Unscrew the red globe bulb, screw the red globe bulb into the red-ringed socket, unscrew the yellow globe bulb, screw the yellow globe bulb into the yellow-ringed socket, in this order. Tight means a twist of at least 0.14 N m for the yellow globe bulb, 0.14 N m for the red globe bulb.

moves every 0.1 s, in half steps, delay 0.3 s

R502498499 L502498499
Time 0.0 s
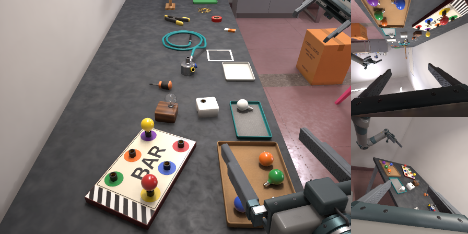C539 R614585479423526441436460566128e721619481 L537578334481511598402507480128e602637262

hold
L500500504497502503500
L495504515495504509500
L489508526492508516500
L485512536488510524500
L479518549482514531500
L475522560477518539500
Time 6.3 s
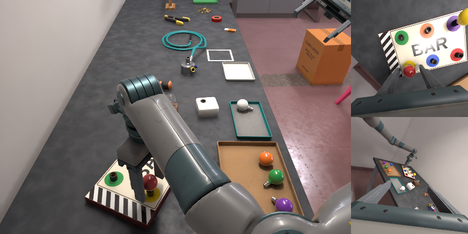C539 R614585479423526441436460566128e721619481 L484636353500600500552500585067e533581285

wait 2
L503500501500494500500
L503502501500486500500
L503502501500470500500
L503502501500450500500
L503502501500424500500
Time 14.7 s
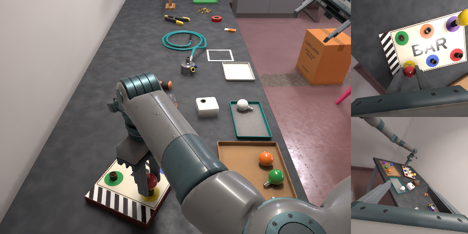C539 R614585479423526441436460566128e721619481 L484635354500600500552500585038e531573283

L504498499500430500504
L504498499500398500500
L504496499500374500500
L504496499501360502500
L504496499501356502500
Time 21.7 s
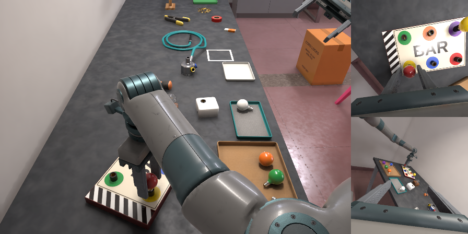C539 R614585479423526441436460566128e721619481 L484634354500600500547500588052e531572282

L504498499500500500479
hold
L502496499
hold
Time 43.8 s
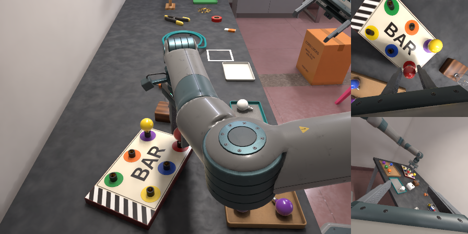C539 R614585479423526441436460566128e721619481 L503635395500600500446500584052e523568312

L504496500500358500500
L503496501500358500500e499502509
L503498501500358500500
L502498499501360502500
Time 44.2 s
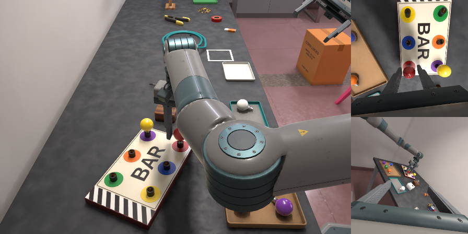C539 R614585479423526441436460566128e721619481 L503635395500600500402500521052e524569312

L502498499501360502500
L502498499501360502500
L502498499500360500500
L502498499500360500500
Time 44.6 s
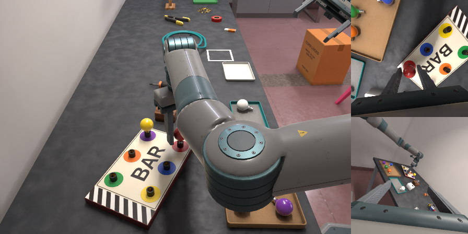C539 R614585479423526441436460566128e721619481 L503635395500600500417500445052e524570313

L502496499500358500500
L502498499500358500500
L502498499500358500500e500504506
L502498499500360500500
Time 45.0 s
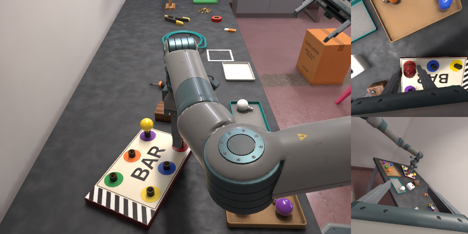C539 R614585479423526441436460566128e721619481 L503635395500600500480500402052e524571313

L502496499500362500500
L502496499500376500500
L504498499500398500500
L504498499500428500500
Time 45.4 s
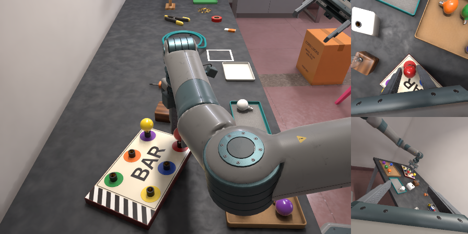C539 R614585479423526441436460566128e721619481 L503635395500600500556500417052e524572313

L504498499498456501500
hold
hold
hold
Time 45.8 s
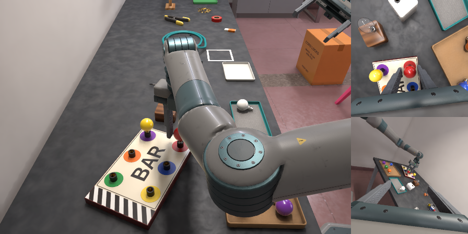C539 R614585479423526441436460566128e721619481 L503635395500600500593500464052e524573313

L502498499500500500479
hold
hold
hold
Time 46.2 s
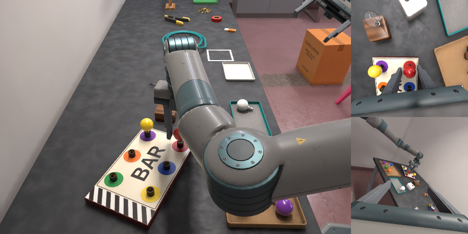C539 R614585479423526441436460566128e721619481 L503635395500600500596500473052e524573313

L502498499500504500500
L502498499500524500504
L502498499500552500500
L502498499500586500500
L502500499500614500500
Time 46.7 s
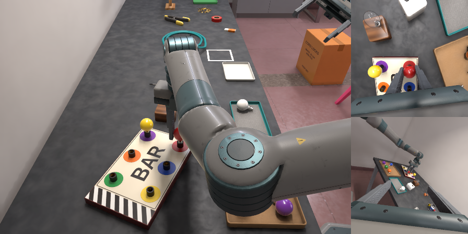C539 R614585479423526441436460566128e721619481 L503635395500600500596500472038e524573313

L502500499500630500500
L502500499500638500500
L502500499500640500500
L502500499500642500500e498490501
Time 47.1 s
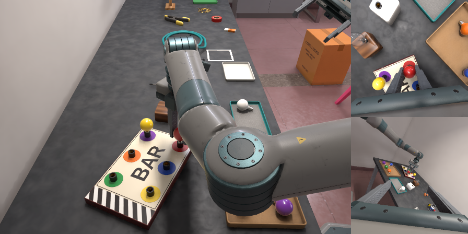C539 R614585479423526441436460566128e721619481 L503635395500600500572500430038e524573313

L502500499500642500500
L502500499500642500500
L500500500500644500500
L501500502500644500500
